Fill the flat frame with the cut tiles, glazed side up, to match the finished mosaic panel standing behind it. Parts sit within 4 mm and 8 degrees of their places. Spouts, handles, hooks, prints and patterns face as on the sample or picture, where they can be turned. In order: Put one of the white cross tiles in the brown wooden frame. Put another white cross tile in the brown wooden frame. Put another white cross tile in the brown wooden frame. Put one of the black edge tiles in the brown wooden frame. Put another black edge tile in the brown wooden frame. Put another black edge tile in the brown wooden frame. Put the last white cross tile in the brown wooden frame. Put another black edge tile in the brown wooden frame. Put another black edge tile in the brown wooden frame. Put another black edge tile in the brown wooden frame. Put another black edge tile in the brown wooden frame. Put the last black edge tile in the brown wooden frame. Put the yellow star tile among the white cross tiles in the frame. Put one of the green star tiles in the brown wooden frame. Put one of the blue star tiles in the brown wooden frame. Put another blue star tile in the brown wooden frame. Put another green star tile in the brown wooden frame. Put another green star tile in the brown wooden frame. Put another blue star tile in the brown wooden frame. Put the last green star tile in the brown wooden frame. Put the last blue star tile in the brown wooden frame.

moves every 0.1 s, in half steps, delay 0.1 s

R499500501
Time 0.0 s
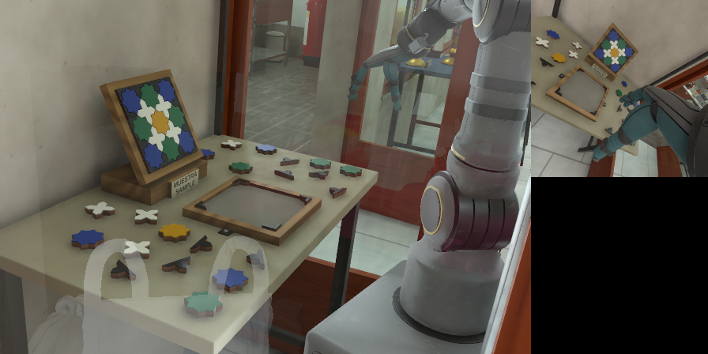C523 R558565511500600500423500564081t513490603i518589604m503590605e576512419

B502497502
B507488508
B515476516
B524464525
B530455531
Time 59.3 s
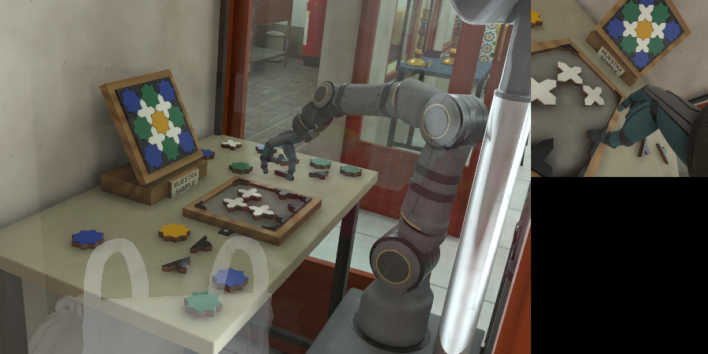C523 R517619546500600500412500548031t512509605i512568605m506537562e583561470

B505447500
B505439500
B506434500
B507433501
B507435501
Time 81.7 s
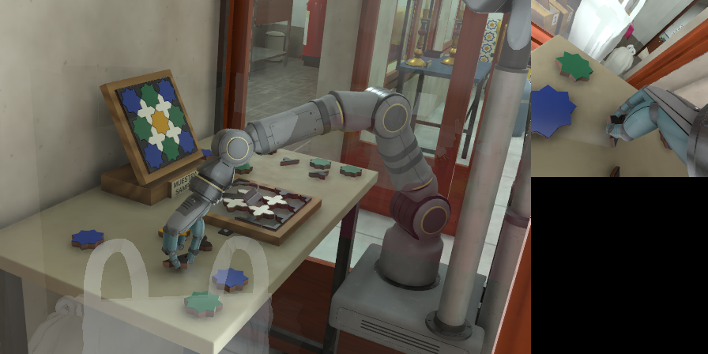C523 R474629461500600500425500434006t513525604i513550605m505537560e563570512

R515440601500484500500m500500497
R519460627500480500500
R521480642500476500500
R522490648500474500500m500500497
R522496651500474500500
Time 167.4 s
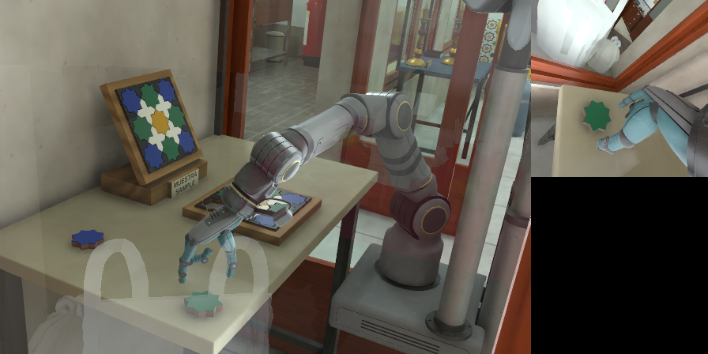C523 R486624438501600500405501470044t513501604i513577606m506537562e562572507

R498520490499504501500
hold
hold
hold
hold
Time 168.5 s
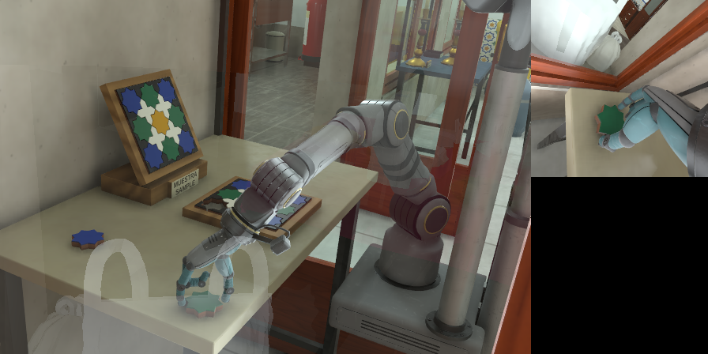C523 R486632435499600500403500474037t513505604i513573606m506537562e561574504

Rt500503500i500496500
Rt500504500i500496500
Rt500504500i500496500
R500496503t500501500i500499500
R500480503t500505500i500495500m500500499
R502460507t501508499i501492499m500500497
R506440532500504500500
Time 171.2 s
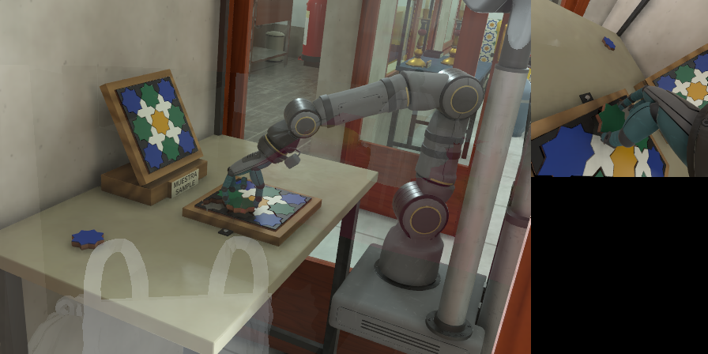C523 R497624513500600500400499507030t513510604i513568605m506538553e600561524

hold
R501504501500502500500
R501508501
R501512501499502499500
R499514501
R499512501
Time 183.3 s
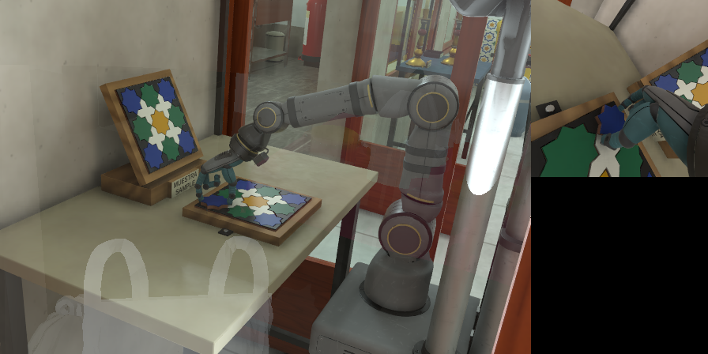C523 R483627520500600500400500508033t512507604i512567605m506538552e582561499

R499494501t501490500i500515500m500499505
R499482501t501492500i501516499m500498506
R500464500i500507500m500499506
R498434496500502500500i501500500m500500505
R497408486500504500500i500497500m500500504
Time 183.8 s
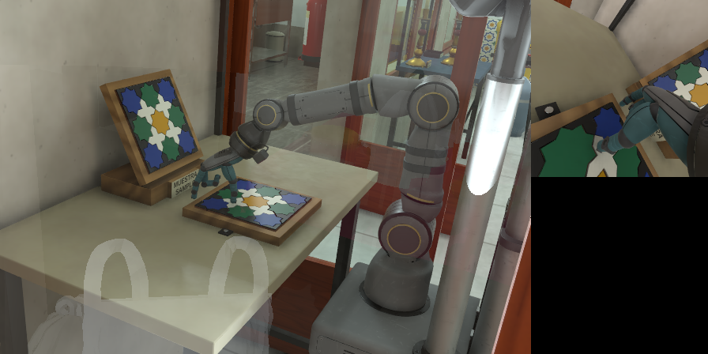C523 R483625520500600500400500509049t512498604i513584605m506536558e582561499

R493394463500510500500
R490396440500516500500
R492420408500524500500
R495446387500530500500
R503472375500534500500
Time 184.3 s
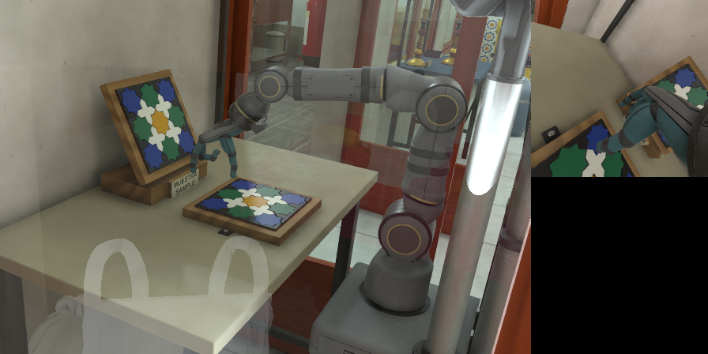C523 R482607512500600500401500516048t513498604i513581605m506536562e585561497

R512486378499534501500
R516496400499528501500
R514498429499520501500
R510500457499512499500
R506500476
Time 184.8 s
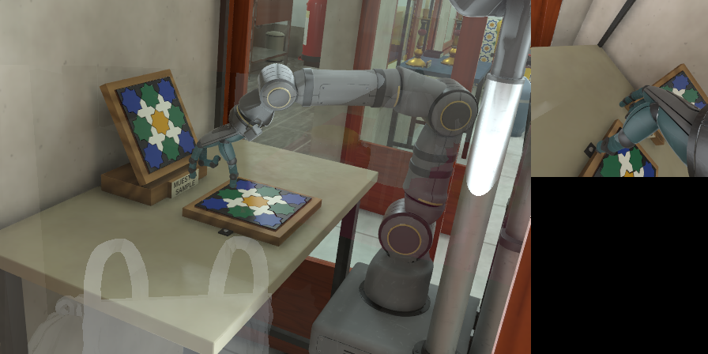C523 R484603490500600500406500535048t513498604i513581605m506536562e587561494

R504500490499504499500
hold
hold
hold
hold
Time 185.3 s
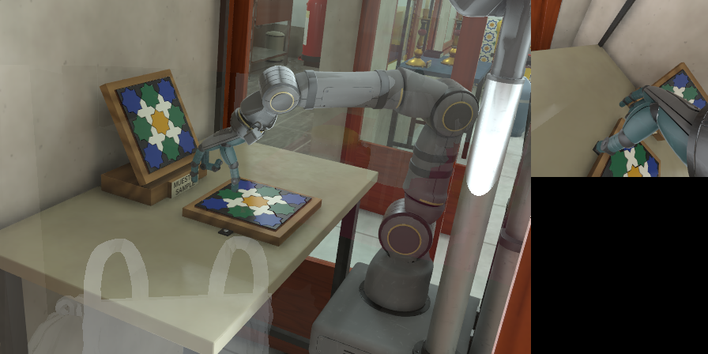C523 R485603487500600500408500538048t513498604i513581605m506536562e587561494

hold
hold
hold
hold
hold
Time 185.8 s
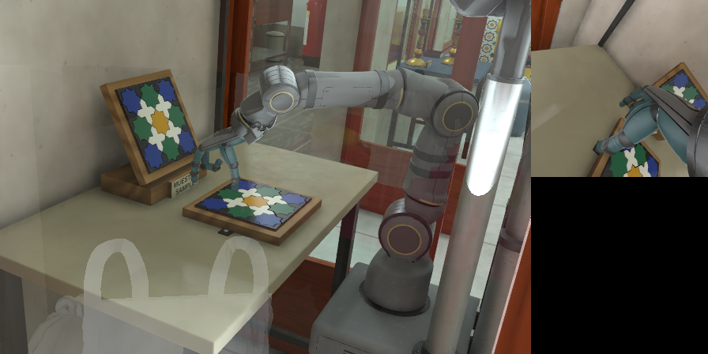C523 R485603487500600500408500538048t513498604i513581605m506536562e587561494

hold
hold
hold
hold
hold
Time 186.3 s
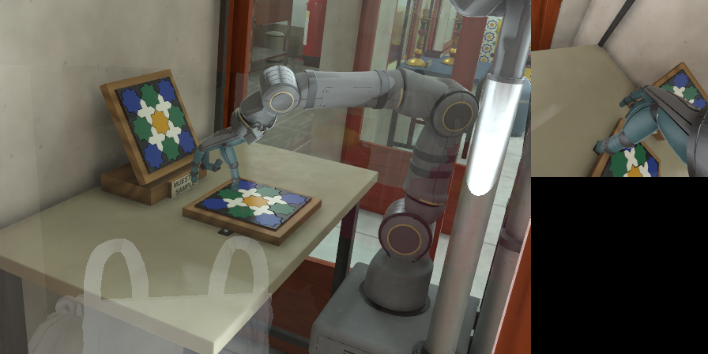C523 R485603487500600500408500538048t513498604i513581605m506536562e587561494

done
